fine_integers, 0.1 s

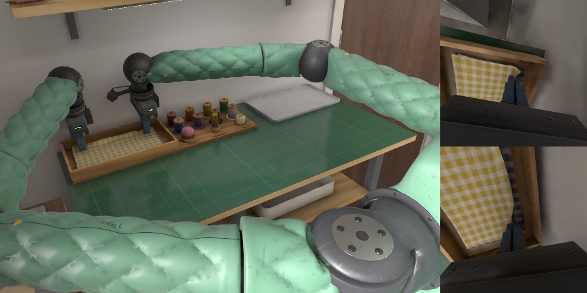R 858 288 35, 18 -1 -98, 98 -1 18, 2. L 863 483 35, 18 -1 -98, 98 -2 18, 2. Base. Camera -142 564 574, 75 -40 -52, -49 -87 -4
85847,28842,3505,21311,21127,1885,211,86303,48316,3547,21392,21012,1882,207,0,0,0

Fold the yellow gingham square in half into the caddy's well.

85805,28710,3414,21303,21123,1898,0,86250,48182,3526,21390,21008,1892,37,4,0,3
